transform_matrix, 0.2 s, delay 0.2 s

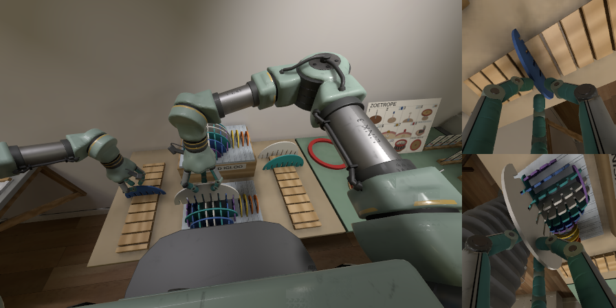R 363 49 248, -17 0 -98, 51 -86 -9, 26, tips 0 -30 146, 3 2 143, -27 15 147. L 470 351 118, 0 0 -100, -100 -1 0, 18, tips 0 17 147, 15 -9 147, -15 -8 146. Base. Camera 104 -6 684, 65 -8 -75, -11 -99 0
right matrix: 0.844 0.507 -0.173 0.363 0.514 -0.858 -0.004 0.049 -0.151 -0.085 -0.985 0.248; gripper: 0.026; thumb: 0.000 -0.030 0.146; index: 0.003 0.002 0.143; middle: -0.027 0.015 0.147
left matrix: 0.008 -1.000 -0.004 0.470 -1.000 -0.008 0.002 0.351 -0.002 0.004 -1.000 0.118; gripper: 0.018; thumb: 0.000 0.017 0.147; index: 0.015 -0.009 0.147; middle: -0.015 -0.008 0.146
base: 0.000 0.000 0.000

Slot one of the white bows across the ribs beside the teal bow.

right matrix: 0.844 0.507 -0.174 0.364 0.514 -0.858 -0.005 0.046 -0.151 -0.085 -0.985 0.248; gripper: 0.023; thumb: 0.000 -0.029 0.146; index: 0.000 0.000 0.142; middle: -0.026 0.016 0.147
left matrix: 0.008 -1.000 -0.004 0.470 -1.000 -0.008 0.001 0.348 -0.002 0.004 -1.000 0.118; index: 0.015 -0.009 0.146
